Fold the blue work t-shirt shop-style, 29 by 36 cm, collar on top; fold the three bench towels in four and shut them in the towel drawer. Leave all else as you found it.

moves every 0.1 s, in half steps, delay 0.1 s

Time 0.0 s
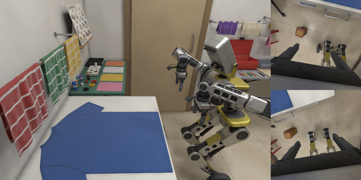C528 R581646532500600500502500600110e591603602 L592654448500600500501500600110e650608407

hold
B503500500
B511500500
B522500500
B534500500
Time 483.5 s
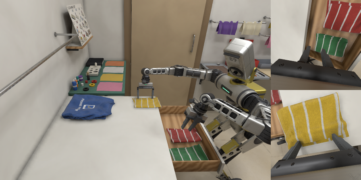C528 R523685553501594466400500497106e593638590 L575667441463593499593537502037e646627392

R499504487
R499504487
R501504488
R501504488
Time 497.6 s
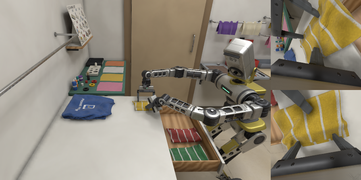C528 R524685542501597474400500497108e591638583 L524684520452567557542575449000e608648446

R501510491471500499500
R501510488477500498500
R499510487484500498500
R499510487490500500500
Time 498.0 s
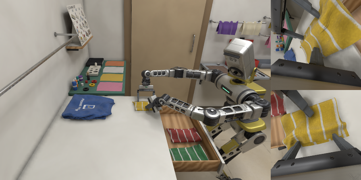C528 R524685541501590457400500497108e592641586 L524684520452567557542574449000e608648446

R501510488
R502510487
R500508486
R500510490510500500500
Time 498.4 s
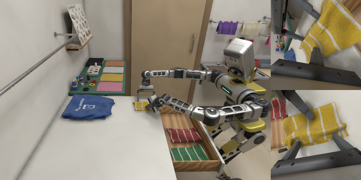C528 R524684538501588453400500497108e592642586 L524684520452567557542574449000e608648446

R499510494524500500500
R501510496533500501500
R500512497536500501500
R500512497536500501500
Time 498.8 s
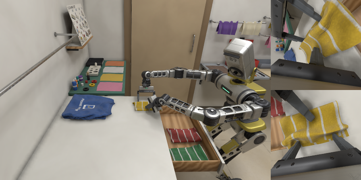C528 R524685537501594466400500497108e590640582 L524684520452567557543574449000e608648446

R500510497536500501500
R500510497533500501500
R498510499529500501500
R500512500524500500500
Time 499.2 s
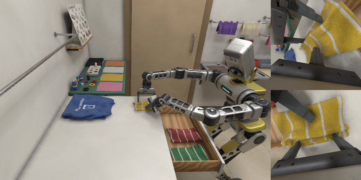C528 R524685537500600491400500497108e589636572 L524684520452567557543574449000e608648446

R500512500522500501500
R498512499514500500500
R498512499
hold
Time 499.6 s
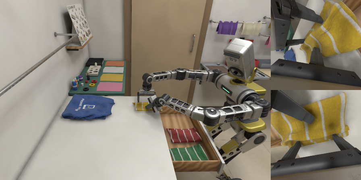C528 R524685537500600505400500497108e589635564 L524684520452567557542574449000e608648446

R500510500
hold
hold
hold
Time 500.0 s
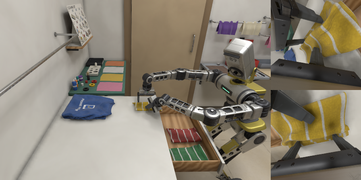C528 R524685537500600506400500497108e589635564 L524684520452567557542574449000e608648446

L498500499
L500496497
L500490497
L498486499
L500486500
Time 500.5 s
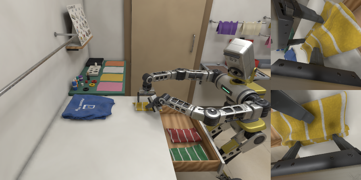C528 R524685537500600506400500497108e589635564 L524682519452567557543574449000e608647445

L500486500
L499486502
L499488504
L498490506
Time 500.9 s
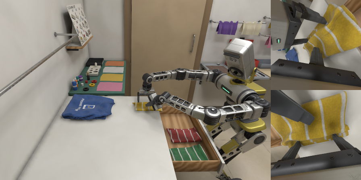C528 R524685537500600506400500497108e589635564 L524679520452567557543574449000e608646445

L499492504
hold
hold
L497502500
hold
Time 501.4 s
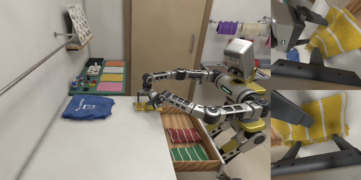C528 R524685537500600506400500497108e589635564 L524677520452567557543574448000e608645446

hold
hold
hold
R500512500494500501500
R498512499490500500500
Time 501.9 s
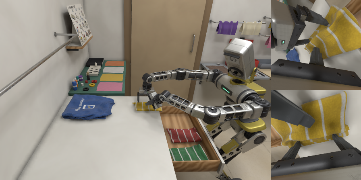C528 R524685537500600505400500497108e589635564 L524677520452567557543574449000e608645446

R499512502486500500500
R500512500487500501500
R498512499493500500500
R498512499
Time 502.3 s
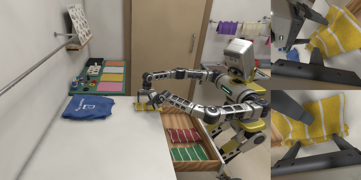C528 R524685537500600496400500497108e589636569 L524677520452567557543574449000e608645446

hold
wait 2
L500502503
L503502507
L505502511500502500500
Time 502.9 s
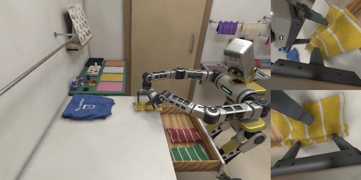C528 R524685537500600496400500497108e589636569 L524677521452567557543574449000e608645446

L506502512500504500500
L506502512
L506502512498504499500
L505504511498504499500
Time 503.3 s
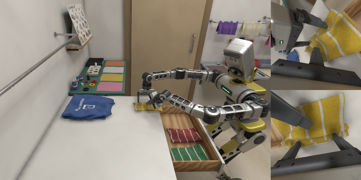C528 R524685537500600496400500497108e589636569 L525677523453567558542575448000e608645447

L503504510501504498500
L503504510
L503504507500504500500
L501504506
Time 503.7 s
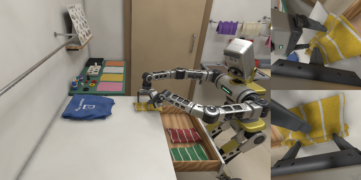C528 R524685537500600496400500497108e589636569 L526678525456567559541574447000e607645448

L499506504500502500500
L499508504
L500510503
L500512503
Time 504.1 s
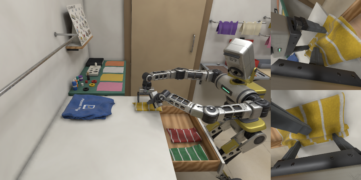C528 R524685537500600496400500497108e589636569 L527679526456567560539574446000e607646449

L500514503
L499514502
L499514502
L500514500
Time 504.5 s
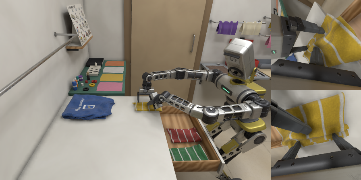C528 R524685537500600496400500497108e589636569 L527681527456567560540574446000e608647449

L500512500
L498508496
L497504493
L498502489
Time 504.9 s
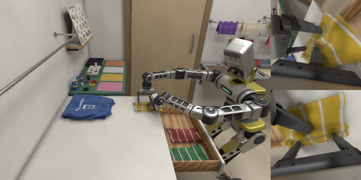C528 R524685537500600496400500497108e589636569 L527683526456567560539574446000e608649449

L498502486
L496502485e500492490
L496502488e500496493
L496502488e499498494
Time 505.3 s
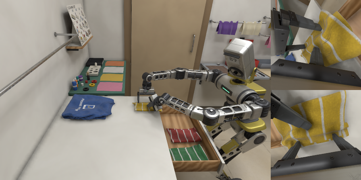C528 R524685537500600496400500497108e589636569 L527684524456567560539574446000e608648447

L498502489
L498502489
L498502489
L498502489
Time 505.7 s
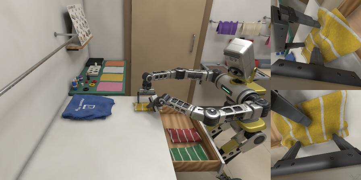C528 R524685537500600496400500497108e589636569 L526683522456567560540574446000e608648445

L498502489
L499502492
L497502493
hold
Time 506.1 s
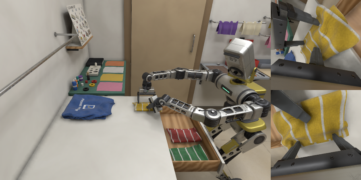C528 R524685537500600496400500497108e589636569 L526683519456567560539574446000e608648444

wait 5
L498502499
hold
hold
L497504498
L496504495
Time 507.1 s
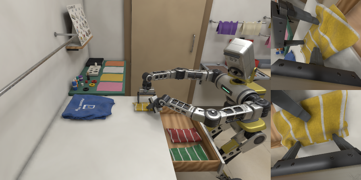C528 R524685537500600496400500497108e589636569 L526684519456567560539574446000e608648444

L496502492
L496504488
L496504488
L496504488500502500500
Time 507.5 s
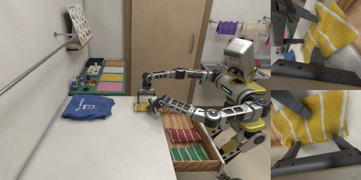C528 R524685537500600496400500497108e589636569 L525684517456567560539574446000e609649443

L495504487
R499512502 L495504487
L495504487
L494504484
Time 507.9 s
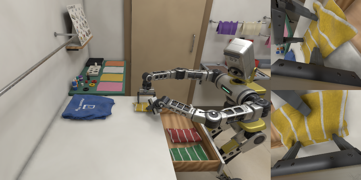C528 R524685537500600495400500497108e589636569 L525684515457566561539575446000e609649442

L493504483
L494504484
L496504485
L495504487
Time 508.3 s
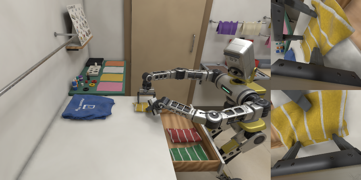C528 R524685537500600495400500497108e589636569 L524684512457566561539575446000e609649441

L495504487
L496504488
L498504489
L496502488
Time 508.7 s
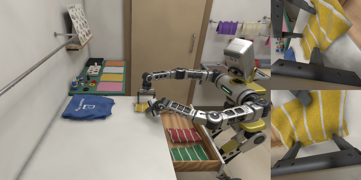C528 R524685537500600495400500497108e589636569 L524684510457567561539575446000e609650440

L496502488
L497502490
L497500490
L497500490
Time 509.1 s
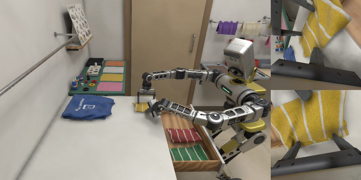C528 R524685537500600495400500497108e589636569 L523684507457567561539574446000e610650439

L497500493
L498500496
L498500496
hold
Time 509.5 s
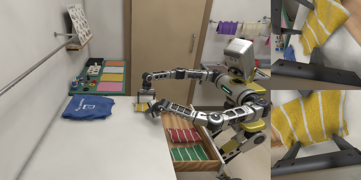C528 R524685537500600495400500497108e589636569 L523684506457567561539574446000e610650438

hold
hold
L502496501
L503488500
L504480498
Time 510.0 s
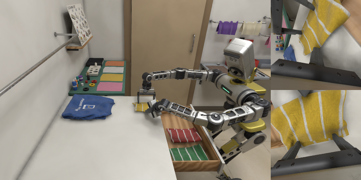C528 R524685537500600495400500497108e589636569 L523683506457567561539574446000e610650438

L502476497
L501474498500498500500
L501474498498496499500
L500474497498492499500
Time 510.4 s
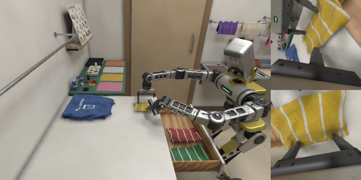C528 R524685537500600495400500497108e589636569 L524677505456567560539574446000e610647436

L497474498498488499500e501470491
L497474498498486499500e500470493
L495472497498486499500
L494474498498486496500
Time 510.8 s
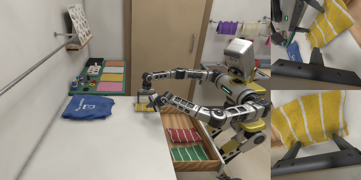C528 R524685537500600495400500497108e589636569 L524671505452568555545573449000e610642435

L491476499497488498500
L493480500498490499500
L494486498498492499500
hold
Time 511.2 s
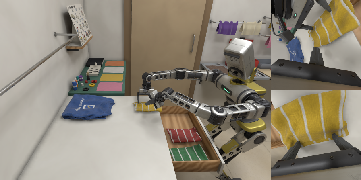C528 R524685537500600495400500497108e589636569 L522666504448569550550572452000e610638436

hold
hold
R499506502 L505500493501496498500
R499500502 L512496484500494497500
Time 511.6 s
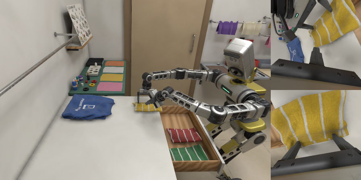C528 R524685537500600495400500497108e589636569 L522666504448570549551572452000e609637436

R500490500 L520494472496492495500
R500480500 L527492465496488495500
R501476498502500501500 L529492462496486495500
R503480500 L529496462496488495510
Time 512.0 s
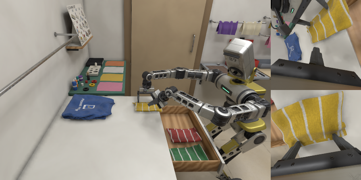C528 R524682537500600496400500497108e589634569 L528664497446573542558569456000e613634428

R503484500500500503500 L528498464496488495506e517482465
R500488500500500503497 L528498464497486493507
R500490500500500503500 L528500464499486494500
R503490500500500503500 L528502461499486494505
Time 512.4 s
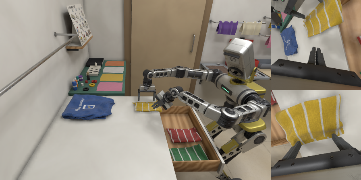C528 R524679537499600497400499497105e589633570 L533663490445575536564566460004e615631422

R503490500501500506500 L528500461499486494500
R504490498501500506497 L526500462498488496500
R503492500 L526500462498488496500
R504492501500500503500 L528500461499486494504
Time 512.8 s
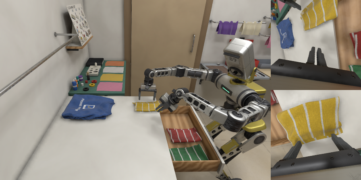C528 R525677536495600498400495497102e589632573 L539664481444577530569563466008e620630415

R506492499500500503500 L528500461499486494500
R504492501500500503497 L528500461498486496500
R504492501500500503500 L526500462498486496500e521490478
R506492499499500504500 L526500462499486494505e523486477
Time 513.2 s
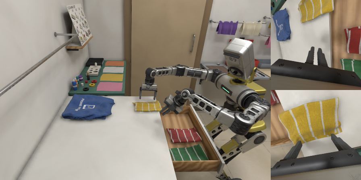C528 R526675537493600498400493497099e590631576 L546663471444580522575560474012e626629407

R506494499499500504500 L528500461499486494500
R506496499502500504497 L528500461499486494500
R507494497502500504500 L526500460498486496500
R508494499500500503500 L525500461498488496504
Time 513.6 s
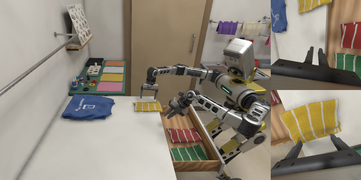C528 R527674536490599499401490497096e590631579 L551663464445582517579558481017e630627404

R507496500500500503500 L525500461499486494500
R507498500500500503497 L526500460499486494503
R507496500500500503500 L526502460498486496500
R507496500499500504500 L528502461498486496500
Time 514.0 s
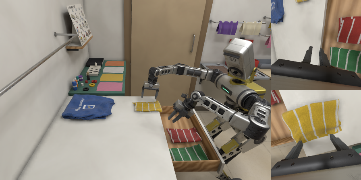C528 R529673536487599499401487497093e591631581 L557663455446583510583555489024e635627399

R508498499499500504500 L526500460499486494500
R510498500500500503497 L526500460499486494505
R510498500500500503500 L525500461499486494500
R508500499500500503500 L525500461498488496500
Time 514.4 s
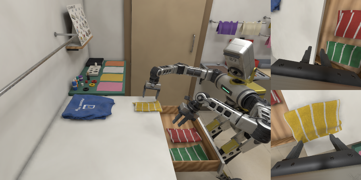C528 R531672536485599499401485497090e591631584 L562664446448585504585552497029e641627395

R507500497500500503500 L520500468498490496500
R506500499 L514500476498492496500
L505500489
L502500497500498500500
